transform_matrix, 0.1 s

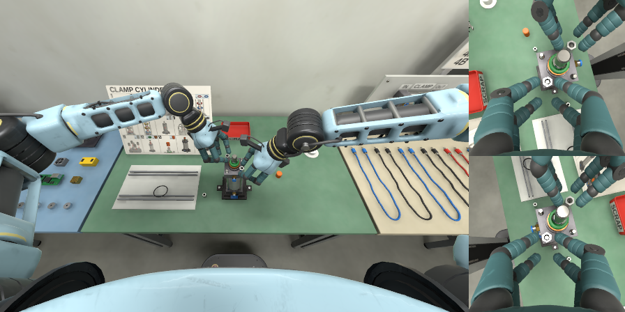R 378 -42 194, 11 44 -89, 97 -23 0, 22, tips 19 -19 131, 19 19 131, -19 18 131, -19 -18 131. L 435 41 193, -11 -43 -89, -97 23 1, 19, tips 18 18 130, 19 -18 131, -19 -15 130, -19 15 130. Base. Head 0 54. Camera 127 0 623, 58 0 -81, 0 -100 0
right matrix: 0.207 0.972 0.108 0.378 0.867 -0.233 0.441 -0.042 0.454 0.003 -0.891 0.194; gripper: 0.022; thumb: 0.019 -0.019 0.131; index: 0.019 0.019 0.131; middle: -0.019 0.018 0.131; ring: -0.019 -0.018 0.131
left matrix: -0.204 -0.973 -0.109 0.435 -0.871 0.231 -0.435 0.041 0.448 0.007 -0.894 0.193; gripper: 0.019; thumb: 0.018 0.018 0.130; index: 0.019 -0.018 0.131; middle: -0.019 -0.015 0.130; ring: -0.019 0.015 0.130
base: 0.000 0.000 0.000
head: 0.000 0.948

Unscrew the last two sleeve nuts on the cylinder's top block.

right matrix: 0.500 0.827 0.255 0.372 0.740 -0.562 0.370 -0.038 0.450 0.004 -0.893 0.194; middle: -0.019 0.019 0.131; ring: -0.019 -0.019 0.131
left matrix: -0.501 -0.826 -0.259 0.441 -0.740 0.564 -0.366 0.038 0.448 0.008 -0.894 0.193; gripper: 0.023; thumb: 0.018 0.019 0.131; index: 0.019 -0.019 0.131; middle: -0.019 -0.019 0.131; ring: -0.019 0.019 0.131
